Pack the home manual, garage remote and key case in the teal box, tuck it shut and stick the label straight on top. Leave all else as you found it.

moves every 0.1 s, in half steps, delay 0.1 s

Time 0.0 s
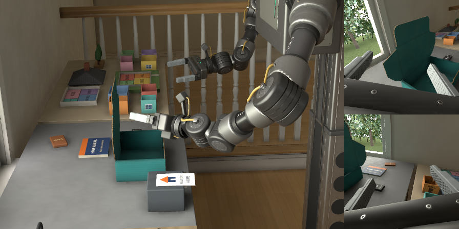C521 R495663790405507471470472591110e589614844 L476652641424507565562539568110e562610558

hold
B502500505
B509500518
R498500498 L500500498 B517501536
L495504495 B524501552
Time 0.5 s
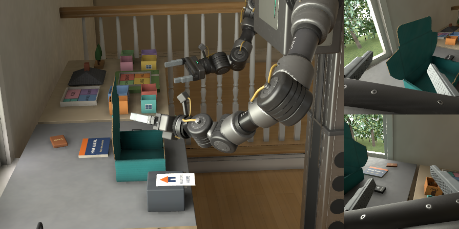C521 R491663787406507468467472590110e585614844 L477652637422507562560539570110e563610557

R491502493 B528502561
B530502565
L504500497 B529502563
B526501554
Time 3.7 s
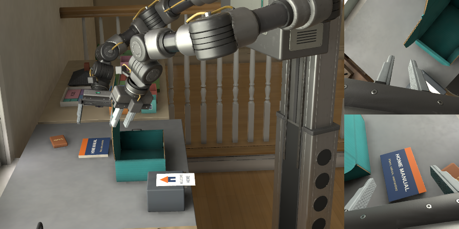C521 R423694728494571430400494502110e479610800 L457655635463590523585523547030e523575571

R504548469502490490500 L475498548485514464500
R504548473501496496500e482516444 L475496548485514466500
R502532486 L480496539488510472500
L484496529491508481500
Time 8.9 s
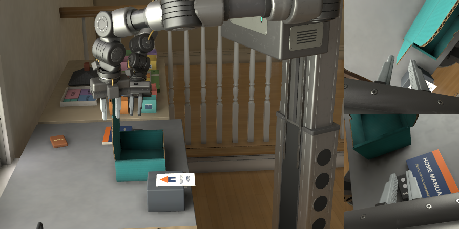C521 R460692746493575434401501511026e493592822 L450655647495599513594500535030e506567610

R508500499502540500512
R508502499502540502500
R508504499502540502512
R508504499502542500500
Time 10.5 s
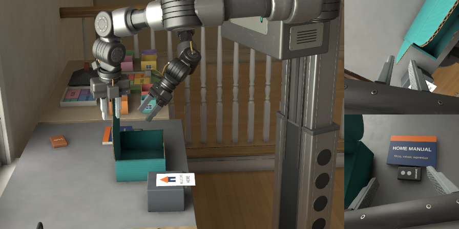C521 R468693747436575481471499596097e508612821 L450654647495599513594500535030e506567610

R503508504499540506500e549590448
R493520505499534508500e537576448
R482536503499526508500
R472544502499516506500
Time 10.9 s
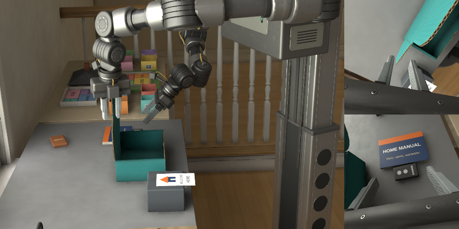C521 R468696748431572497496500600097e517629812 L450654647495599513594500535030e506567610

R470546500
R478534501
hold
hold
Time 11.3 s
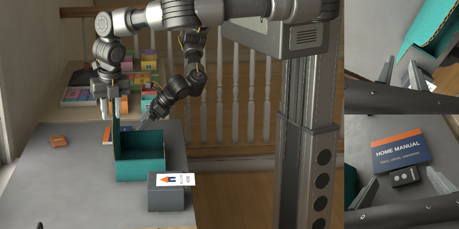C521 R463704748429571501501500600097e517633807 L450655647495599513594500535030e506567610

hold
hold
R496508503500494500500
R494518503500490500500
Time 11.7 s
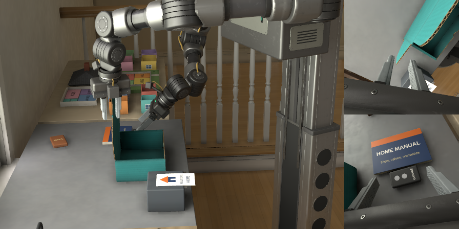C521 R463703748429571500501500600097e517632807 L450654647495599513594500535030e506567610

R492526503500490500500
R492528501500492500500
R490526501
R490522499
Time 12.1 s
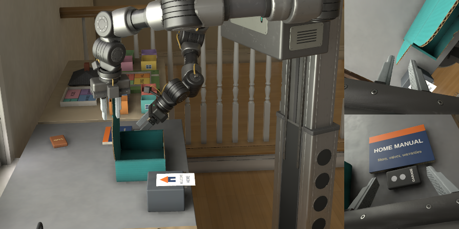C521 R461708749429571496495500600097e515631809 L450654647495599513594500535030e506567610

R494514499
hold
hold
R500500500500500500460
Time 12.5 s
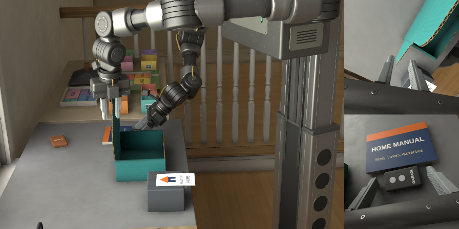C521 R460711749429571496494500600097e515631808 L450654647495599513594500535030e506567610

R500500500500500500460
R500500500500500500460
R500498500500500500460
R500498500500500500490
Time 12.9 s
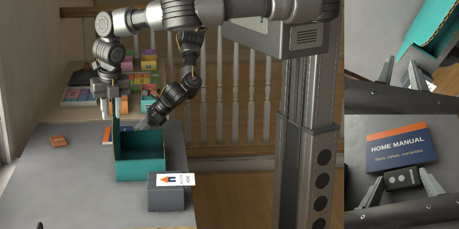C521 R460711749429571496494500600069e515631808 L450654647495599513594500535030e506567610

R500500500500500500490
R502496500500500500490
R504480499
R508460499
R512452500
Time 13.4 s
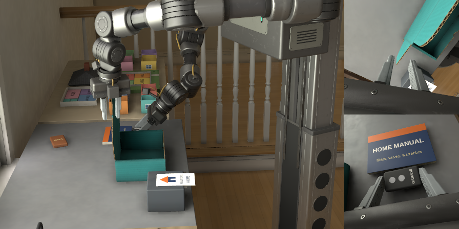C521 R460709749429571496494500600069e515631809 L450654647495599513594500535030e506567610

R512454500
R508472501500500500500
hold
hold
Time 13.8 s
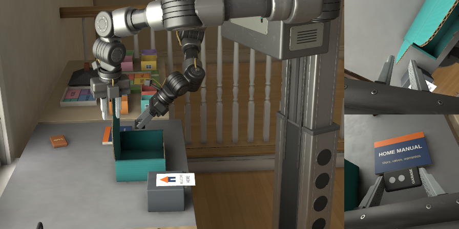C521 R462701749430571496494500600069e515628811 L450654647495599513594500535030e506567610

R500500500
hold
R503490491500496500500
R503476477500486498500
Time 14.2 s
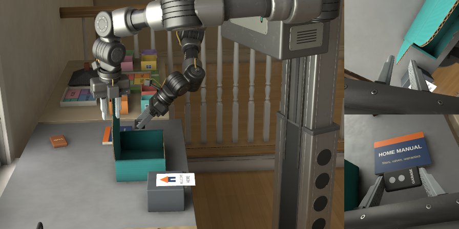C521 R462701749430571495494500600069e515628811 L450654647495599513594500535030e506567610

R504460459501476494500
R505450441501468492500
R506448428501464494500
R508452420499460494500
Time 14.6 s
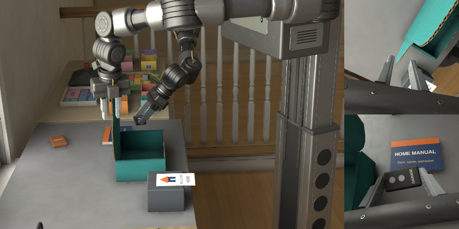C521 R463693739434573484476500597069e511624813 L450654647495599513594500535030e506567610

R510460418499458496500
R510472416499458496500
R509484414500460498500
R507492412502458498500e449492471
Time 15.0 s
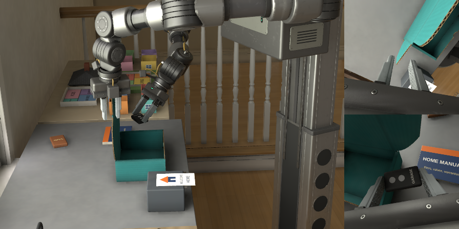C521 R465686723443575467450500587069e503619813 L450654647495599513594500535030e506567610

R509500414502458498500e448498463
R507506414502460500500e451504457
R507510412500460500500e456512452
R509510412500458500500
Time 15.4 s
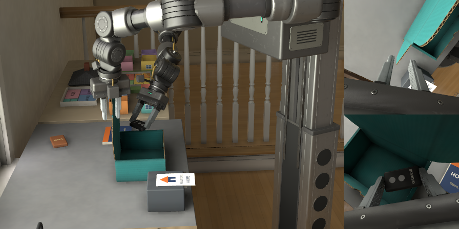C521 R466686705454575453428499569069e493619806 L450654647495599513594500535030e506567610

R509510414502458500500
R509508412500460500500
R507506412500460500500
R507502414498460500500
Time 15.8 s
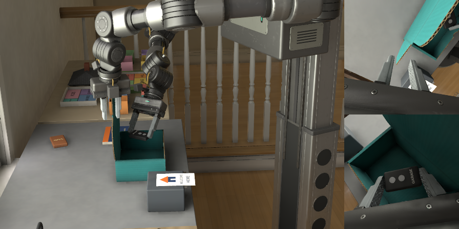C521 R468688689467575443413499549069e485622794 L450654647495599513594500535030e506567610

R508498418498460498500
R509498426496462499500
R509500436494462499500
R508504448494460499500
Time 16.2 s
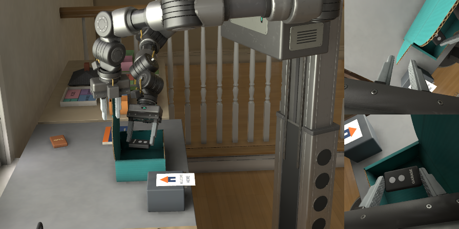C521 R469688671487574434402500519069e478624781 L450654647495599513594500535030e506567610

R507516467494464501500
R505534481494474501500
R505554493494484501500
R502570498
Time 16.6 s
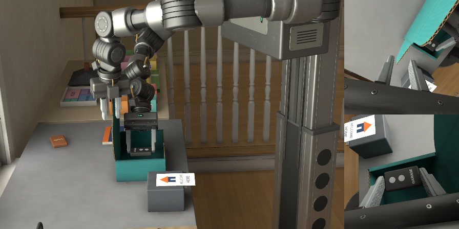C521 R470693664502571430400500497069e474624773 L450655647495599513594500535030e506567610

R500572502
R500560500
R500546502
R500532500
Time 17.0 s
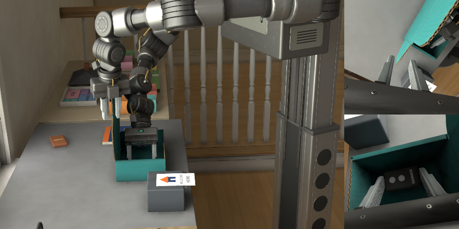C521 R471707664503570429400500495069e478630770 L450654647495599513594500535030e506567610

R500522502502500500515
R502510500
hold
hold
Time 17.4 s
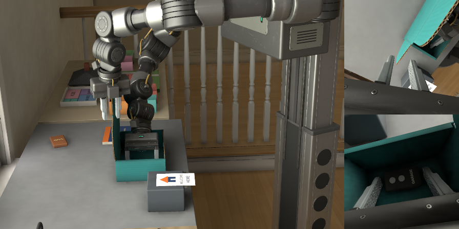C521 R471711664503571430400500495084e479631768 L450654647495599513594500535030e506567610

hold
hold
R500476500
R500450500
R499424506500504500503
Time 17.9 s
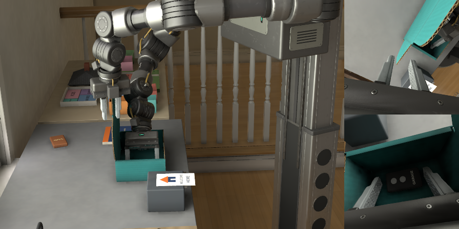C521 R471707664503571429400500495084e479631768 L450654647495599513594500535030e506567610

R502410516500510500506
R506410542500512500500
R510426569500512498510
R514450593501508496500
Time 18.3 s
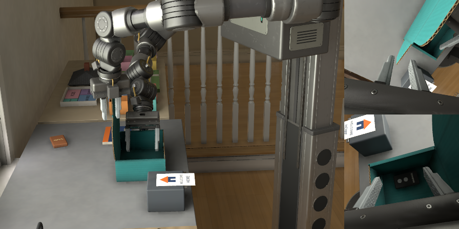C521 R472690670499571430400500502084e476624777 L450655647495599513594500535030e506567610

R516470605501504496513
R514488611502502498500
R511498614504502497504
R505506613503500495500
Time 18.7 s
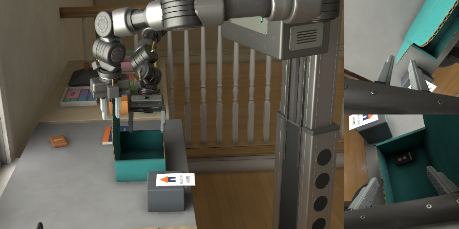C521 R474685692498572431400502506101e480614797 L450654647495599513594500535030e506567610

R500510611503500495503
R490516613506500497500
R482516608506498499504
R467518606
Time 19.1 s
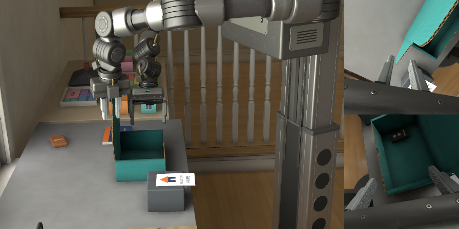C521 R474687714499574433400504506108e487604811 L450654647495599513594500535030e506567610

R457516603504498499500
R441514594504496499500
R428510588504496501500
R418508577504496501500
